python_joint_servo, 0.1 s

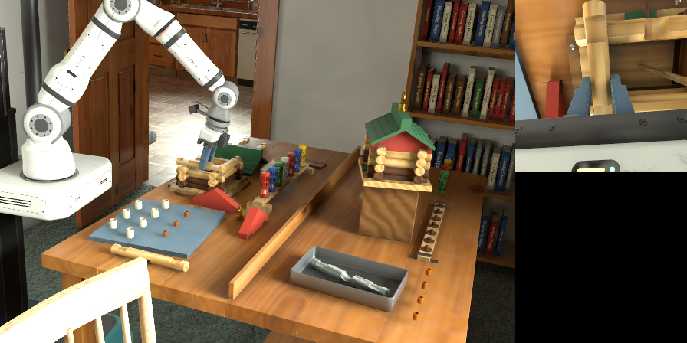R joints -17 27 108 7 58 19, 486 152 94, -25 3 -97, 13 99 0, 24. Torso joints 417. Base. Camera 1018 -1492 654, -21 93 -32, 97 24 6
arm.servo_j([-0.290, 0.480, 1.889, 0.123, 1.014, 0.338])
arm.gripper.move(0.024)
torso.move(0.417)
base.move(0.000, 0.000, 0.000)

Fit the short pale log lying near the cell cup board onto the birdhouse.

arm.servo_j([-0.290, 0.495, 1.894, 0.125, 0.992, 0.336])
arm.gripper.move(0.000)
